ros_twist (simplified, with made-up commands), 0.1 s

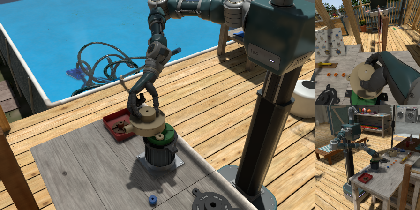R 523 -95 251, 15 69 -70, 98 -21 0, 48, tips 15 15 124, 24 77 125, 6 79 125, -10 43 56, -22 42 51. Base. Camera 908 528 856, -44 -65 -62, -82 57 0

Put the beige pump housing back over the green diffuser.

twist: {linear: {x: 0.000, y: 0.000, z: 0.000}, angular: {x: 0.00, y: 0.00, z: 0.00}}
gripper: {position: 0.032}
thumb: {thumb_x: 0.000, thumb_y: 0.000, thumb_z: 0.000}
index: {index_x: 0.000, index_y: 0.000, index_z: 0.000}
middle: {middle_x: 0.000, middle_y: 0.000, middle_z: 0.000}
ring: {ring_x: 0.000, ring_y: 0.000, ring_z: 0.000}
little: {little_x: 0.000, little_y: 0.000, little_z: 0.000}
cmd_vel: {linear: {x: 0.000, y: 0.000}, angular: {z: 0.00}}
